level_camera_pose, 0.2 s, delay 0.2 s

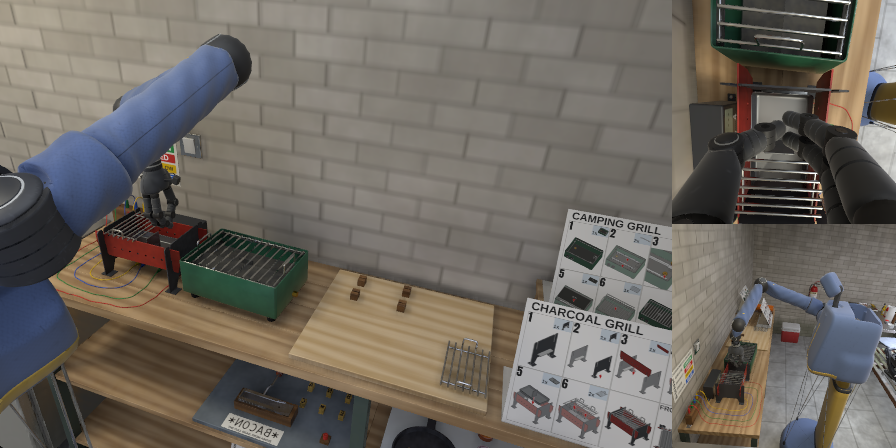R -499 732 1320, 14 99 -4, -33 1 -95, 0, tips 0 -9 176, 15 7 178, -15 9 178. Base. Camera 932, 3 48 88, 100 -5 0
R375683580514599496467501405000t500500500i500500500m500500500 B500500500

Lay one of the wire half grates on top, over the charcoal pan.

R378699580515599496467501405000t500520489i500483492m500484492
